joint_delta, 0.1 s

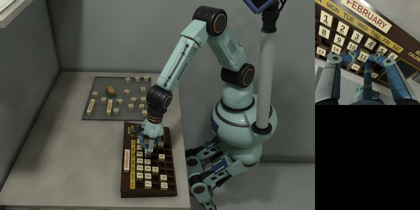R joints -39 23 104 -17 38 141, 398 312 80, 16 4 -99, -1 -100 -5, 18, tips 0 -30 148, 9 6 147, -9 6 147. Torso joints 198. Base. Camera 443 1186 960, -7 -80 -60, -100 7 2

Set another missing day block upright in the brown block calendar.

R500509499487497512485t500508497i498495498m502495498 B500500500
